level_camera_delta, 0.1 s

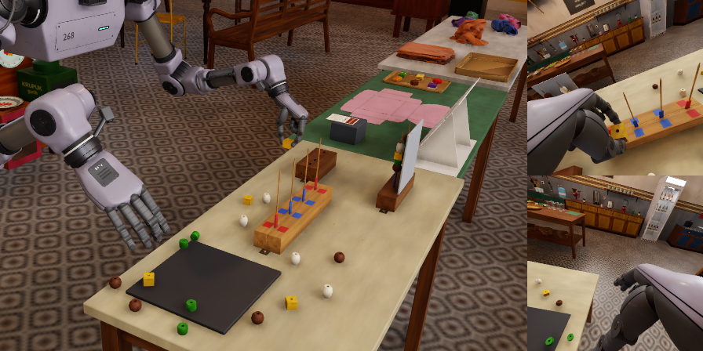R -188 524 906, 20 93 31, 75 6 -66, 96, tips 15 -12 123, 26 105 124, 5 106 125, -16 106 122, -40 102 103. L 111 650 1610, -11 97 -22, -94 -3 34, 10, tips 14 -29 124, 22 -63 125, 5 -45 63, -12 -42 56, -28 -40 52. Base. Camera 857, 2 43 90, 100 -6 0

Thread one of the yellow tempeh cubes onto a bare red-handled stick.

R500500500 L544470519500494499490t501493498i499507498m500500500r500500500l500500500 B500500500
